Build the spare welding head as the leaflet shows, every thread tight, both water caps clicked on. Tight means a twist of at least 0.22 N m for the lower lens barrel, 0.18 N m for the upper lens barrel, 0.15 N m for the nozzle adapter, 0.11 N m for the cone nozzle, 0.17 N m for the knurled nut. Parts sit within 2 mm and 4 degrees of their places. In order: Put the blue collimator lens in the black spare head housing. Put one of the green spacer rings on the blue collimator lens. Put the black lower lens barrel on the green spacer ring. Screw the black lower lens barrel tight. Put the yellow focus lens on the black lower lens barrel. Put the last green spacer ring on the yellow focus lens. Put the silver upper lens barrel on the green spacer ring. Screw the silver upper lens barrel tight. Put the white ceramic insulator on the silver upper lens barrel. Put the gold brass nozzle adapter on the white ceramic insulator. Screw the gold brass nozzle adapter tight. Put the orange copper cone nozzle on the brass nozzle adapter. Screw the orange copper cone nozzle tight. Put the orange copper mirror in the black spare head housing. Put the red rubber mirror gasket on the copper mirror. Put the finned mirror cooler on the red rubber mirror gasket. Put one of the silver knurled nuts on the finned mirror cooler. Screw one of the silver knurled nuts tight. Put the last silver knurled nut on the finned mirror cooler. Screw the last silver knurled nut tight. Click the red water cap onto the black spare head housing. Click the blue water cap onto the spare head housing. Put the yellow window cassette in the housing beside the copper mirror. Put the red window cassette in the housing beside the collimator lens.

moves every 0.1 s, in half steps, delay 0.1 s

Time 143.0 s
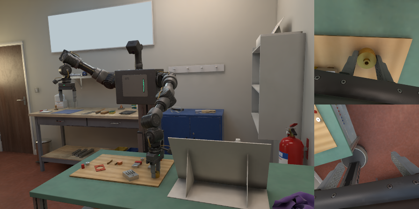C508 R338545658500600500408500538110e321464716 L491636543500600500452500412039e509540596

L500500500500500500490
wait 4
L511488502500494500500
L528474506500484500500e559470488
L557458511500468500500e599456488
L582448516500454500500
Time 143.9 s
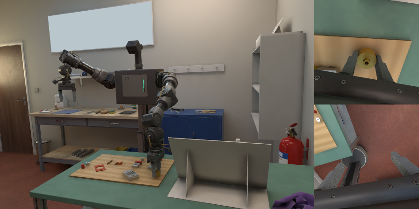C508 R338545658500600500408500538110e321464716 L493635543500600500456500410039e514538595

L603442519500440500500
L613440519501430502500
L618440521501420502500
L617442522500414500500e613464527
L618442521502408499500e601456530
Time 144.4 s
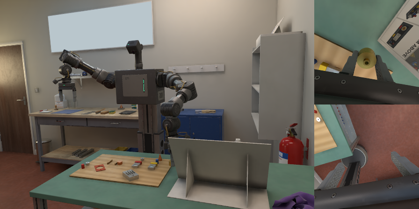C508 R338545658500600500408500538110e321464716 L517621548500600499505499400039e545529596

L617444522502406499500e590450535
L617444522501404502500e586452537
L618442521500402500500e580454539
L618448521500402500500e572460541
Re500502500 L620448522500402500500e564464544
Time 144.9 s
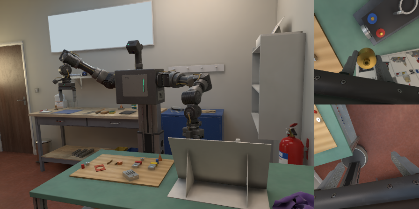C508 R338545658500600500408500538110e321464716 L545608552500600499575500434039e568517605

L618448521500404500500e559462543
L618450521500406500500e548470540
L620452522500410500500e541478538
L621456521500414500500e537482535
L621460521500420500500
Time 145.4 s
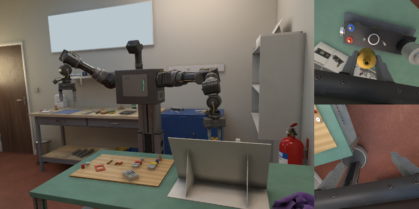C508 R338545658500600500408500538110e321464716 L575596558500600500600500509039e582510616

L618470521502428499500
L606484519502440499500
L588500514501454497500
L558516508499470498500
L531522504499482498500
